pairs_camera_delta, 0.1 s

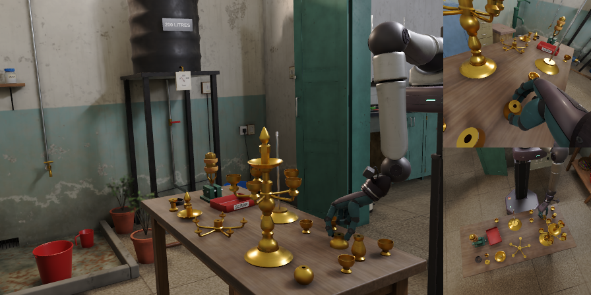R 334 244 1114, -25 96 -15, -71 -7 70, 32, tips 15 24 125, 24 70 125, 6 71 125, -10 40 66, -21 39 60. Base. Camera 462, -5 -99 -15

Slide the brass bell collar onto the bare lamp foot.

position x=+0 y=+0 z=+0 grip=-10 thumb thumb_x=+0 thumb_y=+5 thumb_z=+0 index index_x=+0 index_y=-5 index_z=+0 middle middle_x=+0 middle_y=-5 middle_z=+0 ring ring_x=+0 ring_y=+0 ring_z=+1 little little_x=+0 little_y=+0 little_z=+0
